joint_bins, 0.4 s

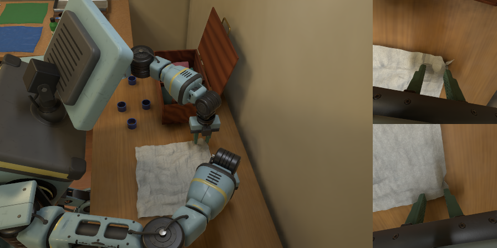R joints 128 24 -99 76 -85 84 -39, 611 -145 43, 0 -1 -100, 100 0 0, 37. L joints 126 19 -97 71 95 -85 -39, 615 109 44, 0 0 -100, 100 -1 -1, 37. Torso joints 310. Base. Camera 356 -593 959, 17 65 -74, 98 -18 7

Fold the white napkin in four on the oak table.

127 128 128 128 128 127 128 85 127 127 127 127 128 129 128 86 129 128 128 128
